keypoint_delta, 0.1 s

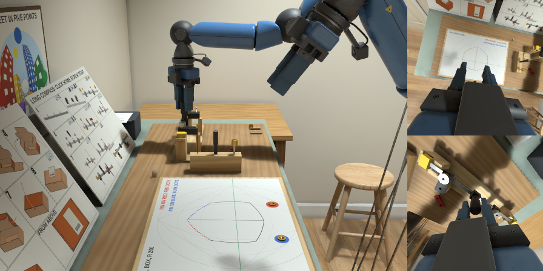R -63 333 1274, 0 100 0, -73 0 68, 29. L 135 155 750, -59 81 2, 2 0 100, 40. Base. Camera 475, 0 32 95, 100 1 0

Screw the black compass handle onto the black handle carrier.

R500500499511500524488499480 L500500500 B500500500
